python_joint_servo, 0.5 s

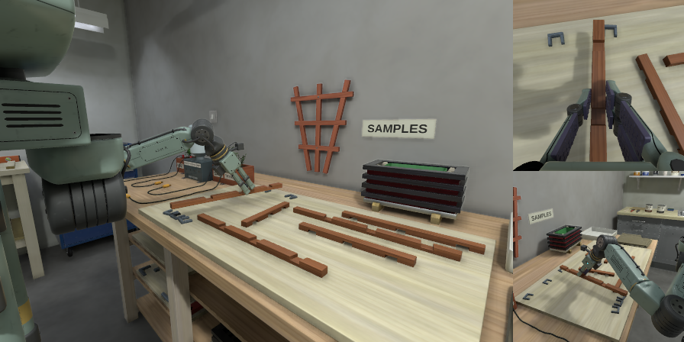R joints -85 85 72 125 -79 -75 152, 720 135 87, 59 -12 -80, -19 -98 0, 21. Torso joints 620. Base. Camera 144 -514 311, 68 70 -19, 71 -70 -2
arm.servo_j([-1.487, 1.483, 1.249, 2.176, -1.384, -1.307, 2.650])
arm.gripper.move(0.021)
torso.move(0.620)
base.move(0.000, 0.000, 0.000)

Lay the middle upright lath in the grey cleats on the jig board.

arm.servo_j([-1.505, 1.462, 1.304, 2.067, -1.262, -1.301, 2.588])
arm.gripper.move(0.000)
torso.move(0.618)
